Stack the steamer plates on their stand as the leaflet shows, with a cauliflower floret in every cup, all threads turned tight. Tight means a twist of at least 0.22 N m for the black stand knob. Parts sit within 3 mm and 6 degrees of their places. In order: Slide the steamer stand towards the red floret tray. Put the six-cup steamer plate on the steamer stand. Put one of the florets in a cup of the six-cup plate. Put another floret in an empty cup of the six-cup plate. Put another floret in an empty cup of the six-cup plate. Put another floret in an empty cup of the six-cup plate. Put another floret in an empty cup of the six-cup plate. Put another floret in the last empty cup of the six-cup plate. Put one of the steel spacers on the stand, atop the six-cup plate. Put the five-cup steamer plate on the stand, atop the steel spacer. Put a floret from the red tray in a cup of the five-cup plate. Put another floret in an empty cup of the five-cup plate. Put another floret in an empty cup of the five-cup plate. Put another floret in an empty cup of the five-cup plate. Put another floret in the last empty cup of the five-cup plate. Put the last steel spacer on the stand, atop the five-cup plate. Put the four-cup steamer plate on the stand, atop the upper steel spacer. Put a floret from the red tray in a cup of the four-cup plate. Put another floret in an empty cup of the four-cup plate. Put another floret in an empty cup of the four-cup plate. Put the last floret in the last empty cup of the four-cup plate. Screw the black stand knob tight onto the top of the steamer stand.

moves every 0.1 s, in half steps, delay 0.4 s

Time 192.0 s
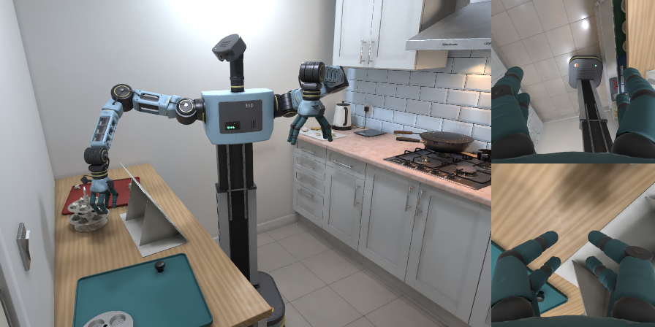C519 R357648553500600500527500596033t518475631i519525631m481524631r481476631e369546614 L556574526500600500402500480112t519566631i519434631m481434631r481566631e591532594

B561519500
B562519500
B562519500
B561519499
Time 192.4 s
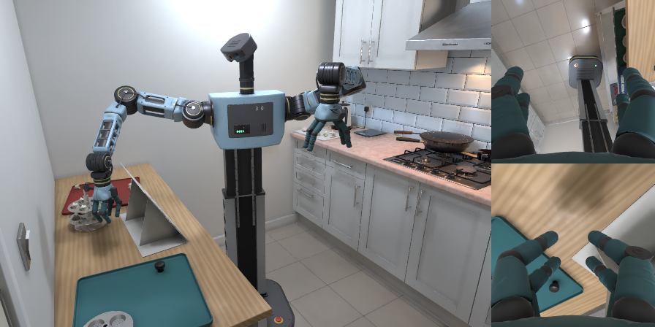C519 R366648536500600500527500596033t518475631i519525631m481524631r481476631e379546595 L565573509500600500402500480112t519566631i519434631m481434631r481566631e602532575

B559518499
B556517500
B553516500
B549515500
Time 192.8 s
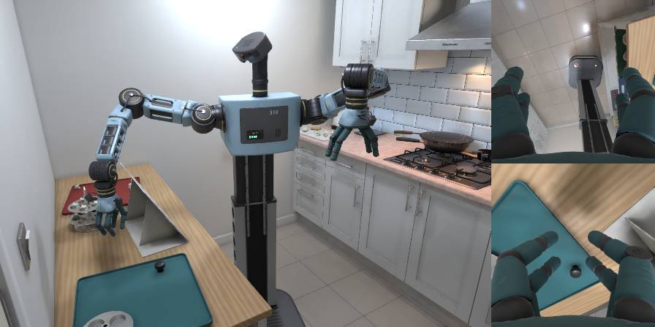C519 R381648509500600500527500596033t518475631i519525631m481524631r481476631e392546572 L580574482500600500402500480112t519566631i519434631m481434631r481566631e614532552

B545513500
B539512500
B533510499
B527508499
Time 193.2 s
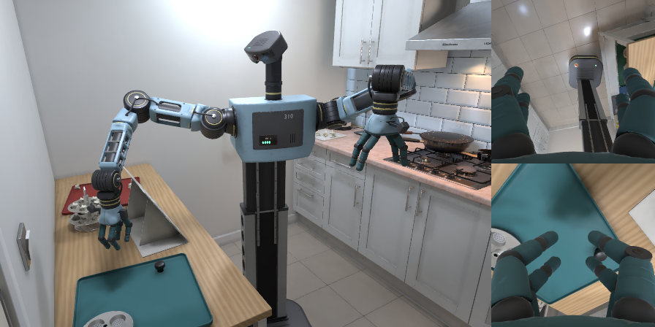C519 R392648489500600500527500596033t518475631i519525631m481524631r481476631e404546551 L591574461500600500402500480112t519566631i519434631m481434631r481566631e626532530

B520506500
B513504500
hold
hold
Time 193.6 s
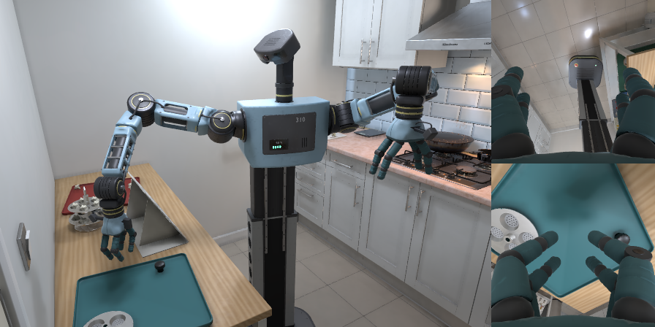C519 R399648475500600500527500596033t518475631i519525631m481524631r481476631e412546536 L598574447500600500402500480112t519566631i519434631m481434631r481566631e634532515

hold
hold
hold
hold
